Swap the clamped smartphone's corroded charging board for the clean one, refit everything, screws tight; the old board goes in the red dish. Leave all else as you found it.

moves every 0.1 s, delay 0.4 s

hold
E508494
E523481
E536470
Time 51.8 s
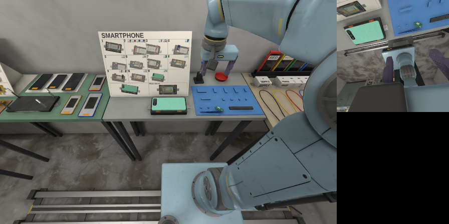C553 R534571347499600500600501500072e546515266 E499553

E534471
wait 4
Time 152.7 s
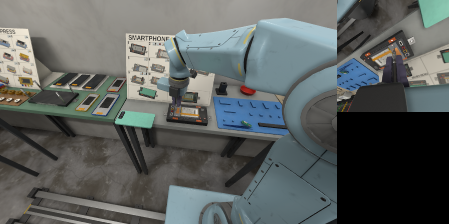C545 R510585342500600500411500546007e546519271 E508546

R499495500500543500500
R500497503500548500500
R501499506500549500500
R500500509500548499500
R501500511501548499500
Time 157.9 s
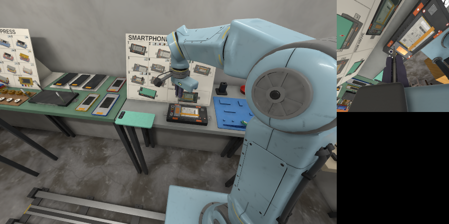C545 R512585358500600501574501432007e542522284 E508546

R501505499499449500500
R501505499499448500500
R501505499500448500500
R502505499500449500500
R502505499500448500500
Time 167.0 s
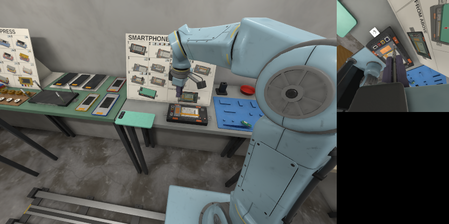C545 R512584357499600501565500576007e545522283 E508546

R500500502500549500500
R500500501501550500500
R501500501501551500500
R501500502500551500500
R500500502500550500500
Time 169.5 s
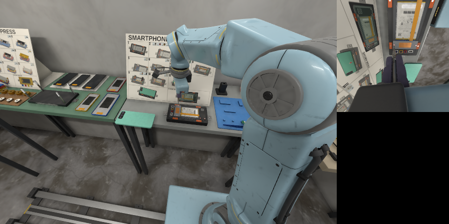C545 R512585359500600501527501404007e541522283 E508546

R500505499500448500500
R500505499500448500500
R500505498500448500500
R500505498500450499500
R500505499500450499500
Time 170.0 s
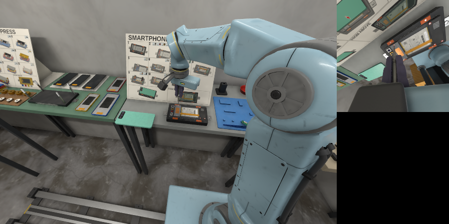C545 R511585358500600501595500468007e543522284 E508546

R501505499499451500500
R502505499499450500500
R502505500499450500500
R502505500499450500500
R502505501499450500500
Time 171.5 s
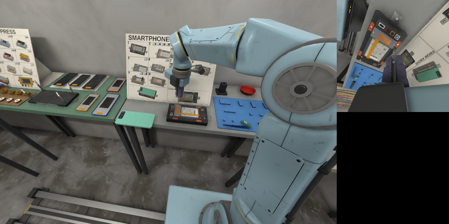C545 R513585357500600499431500573007e549522285 E508546

hold
R500501500500513500500
R499502499500534500500
R498502498500546500500
R498501499500548500500
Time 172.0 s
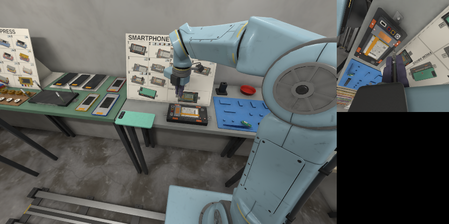C545 R513584357500600500430500572007e549522285 E508546

R499500500500549500500
R499500500500550500500
R498500500500549500500
R498501501500549500500
R499500501500550500500
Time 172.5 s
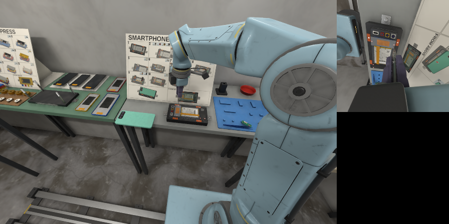C545 R512584357499600500493500600007e547522284 E508546

R499500501500549499500
R498500501500549499500
R499501501500549500500
R500500501501549500500
R500500501501550500500
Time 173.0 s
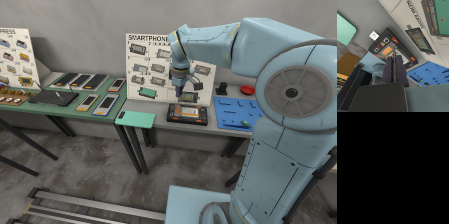C545 R512584357499600500570500571007e546522283 E508546

R500500502500549500500
R501500502500549500500
R500500502500549500500
R500500501500549500500
R502500502500549500500
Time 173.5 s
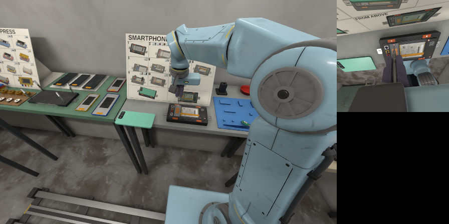C545 R511584358500600501599500484007e544522283 E508546

R502500500501549500500
R501500500501550500500
R501500500500550500500
R502500501500549500500
R502500500501549500500
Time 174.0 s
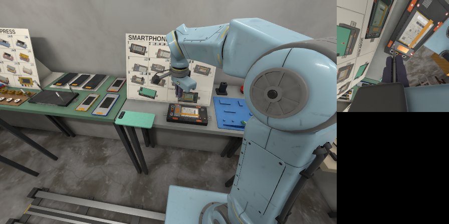C545 R512584359501600500537500407007e541522284 E508546

R501500499501549500500
R501500498501540500500
R501502500500516500500
R500504500500495500500
R499505501500485500500
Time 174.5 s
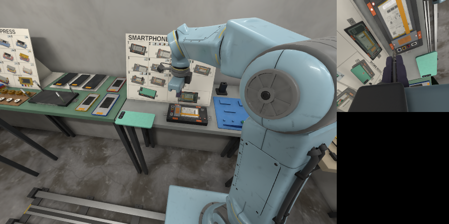C545 R513584359501600500446500416007e540522283 E508546

R499505500500477500500
R499505500499464500500
R498505500499453500500
R498505501498449500500
R498505501498448500500
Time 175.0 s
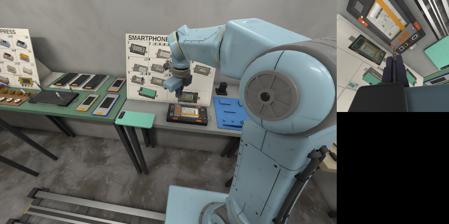C545 R513585359501600500439501421007e540522283 E508546

R498505500499448500500
R498505499500448500500
R499505498500448500500
R499505499499449500500
R499505499499448499500
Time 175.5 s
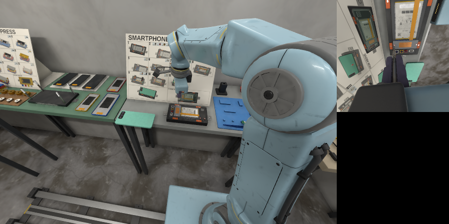C545 R512585359500600500522500402007e541522284 E508546

R499505499499448499500
R500505498500448500500
R500505498500449500500
R500505498499450499500
R500505499499451499500
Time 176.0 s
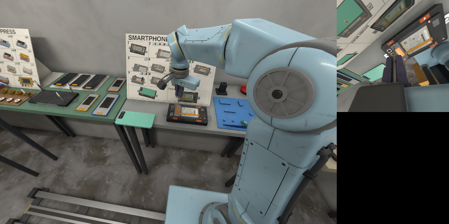C545 R511585358500600501593500463007e543522284 E508546

R501505499499450500500
R501505499499450500500
R501505499499450500500
R501505499499450500500
R501505500499451500500
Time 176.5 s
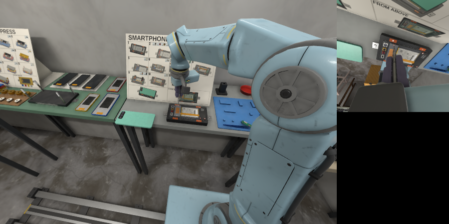C545 R511585357500600501589499545007e545522284 E508546

R502505500499451500500
R502505500499450501500
R502505500499451501500
R502504501499452500500
R501501501499467500500
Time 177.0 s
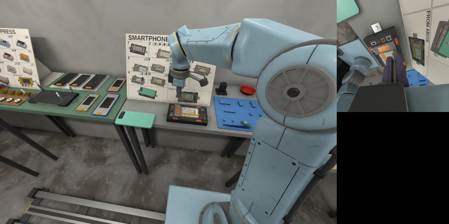C545 R512585357500600501517499599007e546522284 E508546

R501496500500487500500
R500494500
R500496499
hold
hold
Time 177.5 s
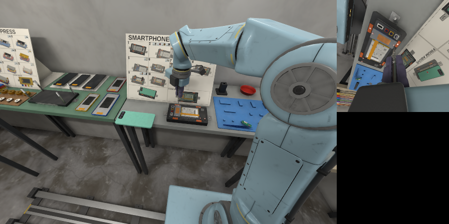C545 R513585357499600500438500578007e549522285 E508546

R499502500500520500500
R499503500500541500500
R499502499500548500500
R498501499500548500500
R498500500500548500500
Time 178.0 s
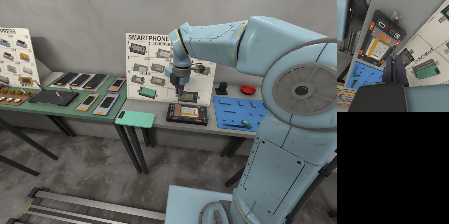C545 R513583357499600500441499580007e548522284 E508546

R499500501500548500500
R499500500500549500500
R498501501500548499500
R498500501500548499500
R499500501500548500500
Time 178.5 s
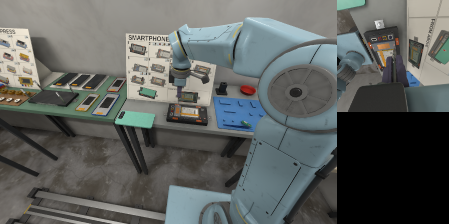C545 R512584357499600500527500596007e546522283 E508546

R499500501500549500500
R499500502500548500500
R500500501501548500500
R500500501501549500500
R500500502500550500500
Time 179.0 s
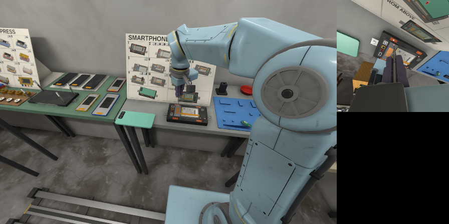C545 R512584357500600501593500536007e544522283 E508546

R501501502500551500500
R501500501500550500500
R501500501500550500500
R501500502500551500500
R501501501500536500500
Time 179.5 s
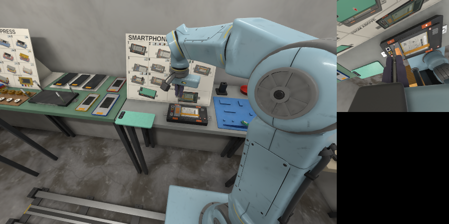C545 R511584358500600501589500454007e543522283 E508546

R500503500500512500500
R500504500500493500500
R500504499500485500500
R499505499500475500500
R499505499500460500500
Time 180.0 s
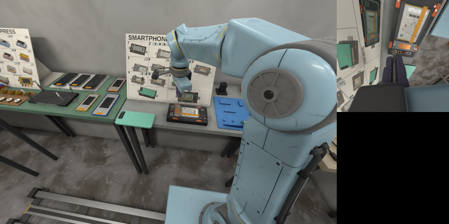C545 R512585359501600500520499402007e541523284 E508546

R499505499499451500500
R499505499499449500500
R500505499499448500500
R500505499499447500500
R500505498500448500500
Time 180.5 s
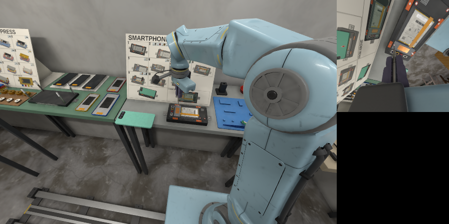C545 R512585358500600501564501423007e542522284 E508546

R500505498500449499500
R500505499500450499500
R501505499499450500500
R502505500499450501500
R501505499500451500500
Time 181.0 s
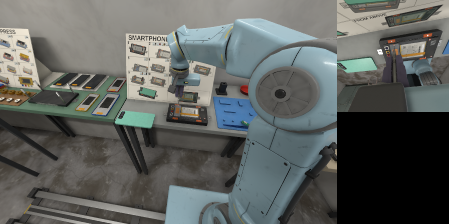C545 R511585358499600501600500510007e544522283 E508546

R501505500500451500500
R501505500500450500500
R501505500499451500500
R501505500500451500500
R502505501499450501500
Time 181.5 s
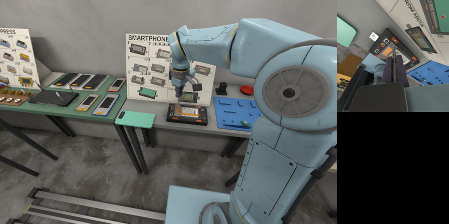C545 R512585357499600501560500580007e545522284 E508546

R502505501499450501500e508501505
R501505501499450500500
R501505502499449500500
R500503502499455500500
R501499501499474501500
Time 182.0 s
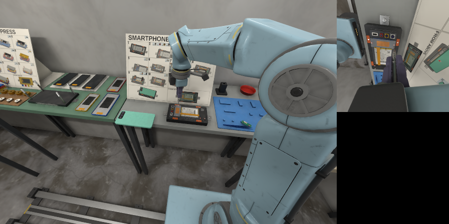C545 R513585357500600500472500596007e547522284 E508546

R500495501
hold
R500498500
hold
hold
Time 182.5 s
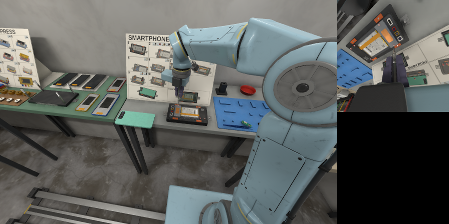C545 R513584357500600499412500547007e550523286 E508546

R500501500500521500500
R500503498501542500500
R499502498501550500500
R498500499500550500500
R498500500500549500500
R498500499500549499500
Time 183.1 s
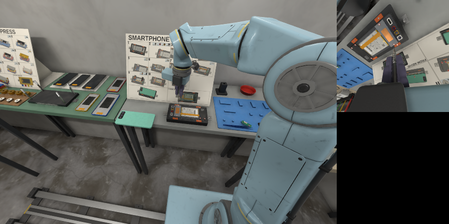C545 R513584357499600499424500565007e549522285 E508546

R498500499500550499500
R498500500501550500500
R498500500501550500500
R499500501500550500500
R499501502500550500500
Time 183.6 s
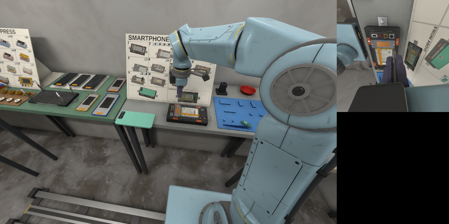C545 R512584357499600500508500600007e547522284 E508546

R499501501500550500500
R499500501500550500500
R500500502500550500500
R500500502500550500500
R500500502500550500500
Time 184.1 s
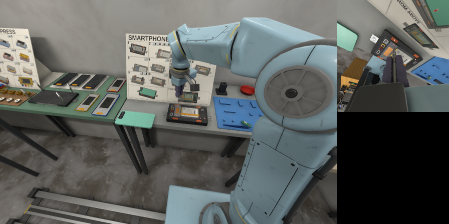C545 R512584357500600501586500550007e545522283 E508546

R500500502500549500500
R500500502500550500500
R501500501500549500500
R501500500501550500500
R501500500501550500500
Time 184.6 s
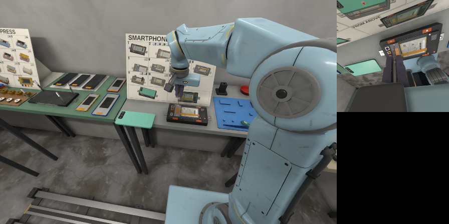C545 R511584358500600501595500468007e543522284 E508546

R502500501500550500500
R502500501500550500500
R502500500500549500500
R501500499501549500500
R501501500501531500500
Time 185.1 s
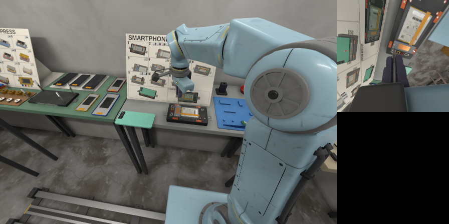C545 R512584359501600500519500402007e541522284 E508546

R500503500500506500500
R500504500500490500500
R499504500500483500500
R499505500499472500500
R499505500499459500500
